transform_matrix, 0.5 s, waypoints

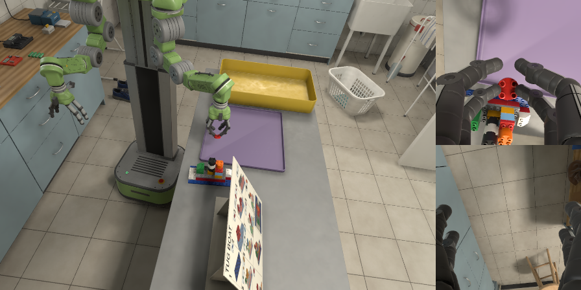R 427 -167 107, 0 0 -100, 0 100 0, 126, tips 18 -74 147, 18 74 147, -18 74 147, -18 -74 147. L 325 508 128, -2 -1 -100, -33 94 0, 13, tips 18 14 146, 18 -14 146, -18 -17 147, -18 17 147. Base. Camera 1300 673 1044, -69 -11 -71, -24 97 8
right matrix: -1.000 0.000 -0.001 0.427 0.000 1.000 -0.001 -0.167 0.001 -0.001 -1.000 0.107; gripper: 0.126; thumb: 0.018 -0.074 0.147; index: 0.018 0.074 0.147; middle: -0.018 0.074 0.147; ring: -0.018 -0.074 0.147
left matrix: -0.944 -0.330 -0.025 0.325 -0.330 0.944 -0.010 0.508 0.027 -0.002 -1.000 0.128; gripper: 0.013; thumb: 0.018 0.014 0.146; index: 0.018 -0.014 0.146; middle: -0.018 -0.017 0.147; ring: -0.018 0.017 0.147
base: 0.000 0.000 0.000

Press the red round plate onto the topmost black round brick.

right matrix: -1.000 0.000 -0.002 0.428 0.000 1.000 -0.001 -0.166 0.002 -0.001 -1.000 0.107
left matrix: -0.952 -0.231 -0.199 0.434 -0.224 0.973 -0.055 0.520 0.206 -0.008 -0.978 0.157; index: 0.018 -0.015 0.146; middle: -0.018 -0.002 0.141; ring: -0.018 0.002 0.141
